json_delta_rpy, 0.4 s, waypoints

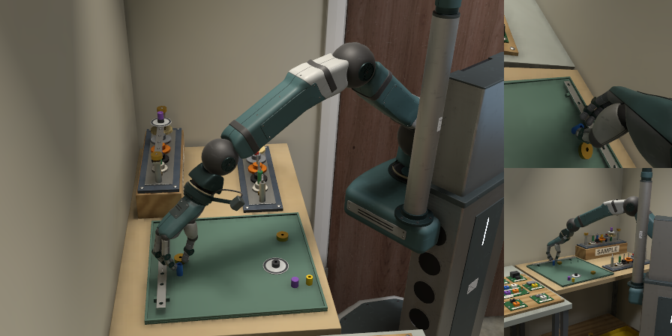R 169 682 846, 0 0 -100, 18 98 0, 15, tips 15 32 124, 24 62 125, 6 62 125. Base. Camera -689 1231 1641, 65 -57 -49, -66 -75 0

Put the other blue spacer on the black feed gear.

{"arm": {"position": {"x": -0.5, "y": -0.3, "z": -12.9}, "rotation": {"roll": 0.0, "pitch": -0.1, "yaw": 0.0}, "grip": 0.10, "thumb": {"thumb_x": 0.2, "thumb_y": 4.3, "thumb_z": -0.9}, "index": {"index_x": -0.2, "index_y": -2.9, "index_z": -0.2}, "middle": {"middle_x": 0.0, "middle_y": -2.8, "middle_z": -0.2}}}
